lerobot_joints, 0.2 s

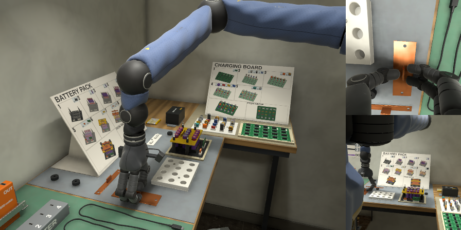R joints 97 18 -113 97 -68 4 79, 755 0 806, 1 1 -100, 1 100 1, 14, tips 0 -19 158, 15 17 160, -15 17 160. Torso joints 663. Base. Camera 459 615 1320, 27 -90 -35, -96 -30 1
{"j1.pos": 97.0, "j2.pos": 18.1, "j3.pos": -113.0, "j4.pos": 96.8, "j5.pos": -68.2, "j6.pos": 3.5, "j7.pos": 78.9, "grip.pos": 9, "thumb_x.pos": 0.0, "thumb_y.pos": -19.1, "thumb_z.pos": 158.4, "index_x.pos": 15.2, "index_y.pos": 17.2, "index_z.pos": 160.1, "middle_x.pos": -15.2, "middle_y.pos": 17.0, "middle_z.pos": 159.7, "t1.pos": 663.0, "forward.pos": 0.0, "left.pos": 0.0, "turn_left.pos": 0.0}

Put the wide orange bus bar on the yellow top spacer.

{"j1.pos": 97.0, "j2.pos": 18.1, "j3.pos": -113.0, "j4.pos": 96.8, "j5.pos": -68.2, "j6.pos": 3.5, "j7.pos": 78.9, "grip.pos": 3, "thumb_x.pos": 0.0, "thumb_y.pos": -14.1, "thumb_z.pos": 158.4, "index_x.pos": 15.2, "index_y.pos": 12.2, "index_z.pos": 160.2, "middle_x.pos": -15.2, "middle_y.pos": 13.0, "middle_z.pos": 159.7, "t1.pos": 663.0, "forward.pos": 0.0, "left.pos": 0.0, "turn_left.pos": 0.0}
